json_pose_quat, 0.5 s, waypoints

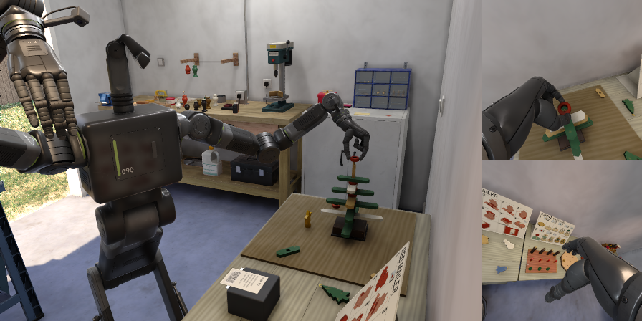R 439 -261 603, 0 0 -100, 100 0 0, 96, tips 15 -12 123, 21 106 124, 4 106 125, -13 107 122, -28 104 102. L 346 673 303, 25 -43 -87, -86 -51 0, 15, tips 15 -24 124, 15 -64 125, 6 -45 62, -10 -42 56, -22 -42 51. Base. Camera 1117 -381 739, -77 55 -33, 60 80 -4
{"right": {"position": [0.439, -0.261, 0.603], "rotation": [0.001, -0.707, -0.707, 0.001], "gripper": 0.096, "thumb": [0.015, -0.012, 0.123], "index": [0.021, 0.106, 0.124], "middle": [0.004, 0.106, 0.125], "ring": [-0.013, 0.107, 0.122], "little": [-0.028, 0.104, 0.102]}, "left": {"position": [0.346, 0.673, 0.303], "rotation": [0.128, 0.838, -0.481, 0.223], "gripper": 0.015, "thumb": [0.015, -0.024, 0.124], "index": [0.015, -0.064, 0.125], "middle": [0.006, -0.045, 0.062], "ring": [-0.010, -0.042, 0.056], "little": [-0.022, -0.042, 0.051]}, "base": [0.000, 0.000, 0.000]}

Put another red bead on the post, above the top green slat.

{"left": {"position": [0.346, 0.673, 0.292], "gripper": 0.000, "thumb": [0.016, -0.038, 0.121], "index": [0.017, -0.052, 0.122], "middle": [0.006, -0.044, 0.063], "little": [-0.021, -0.041, 0.051]}}
